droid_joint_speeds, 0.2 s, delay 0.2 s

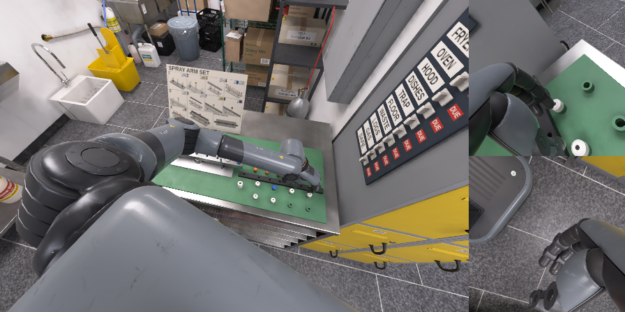R joints -38 12 -8 78 11 -55 -5, 14 -338 702, -78 0 -62, 62 1 -78, 32, tips 17 23 124, 26 71 125, 6 71 124, -15 71 121. L joints 45 30 -75 92 55 -40 -6, 490 -70 954, 0 1 -100, -25 97 1, 39, tips 17 -19 123, 26 -74 124, 6 -75 124, -13 -40 66. Torso joints 877. Base. Head 31 57. Camera 110 35 1618, 46 27 -84, 51 -86 0

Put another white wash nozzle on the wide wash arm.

[-0.01, 0.00, 0.00, 0.01, -0.01, 0.00, 0.01, 0.68, 0.000, 0.000, 0.000, 0.000, 0.000, 0.000, 0.000, 0.000, 0.000, 0.000, 0.000, 0.000, 0.10, -0.18, -0.01, -0.23, 0.24, -0.04, -0.33, 0.60, 0.000, 0.000, 0.000, 0.000, 0.000, 0.000, 0.000, 0.000, 0.000, 0.000, 0.000, 0.000, 0.000, 0.000, 0.000, 0.00, 0.00, 0.00]
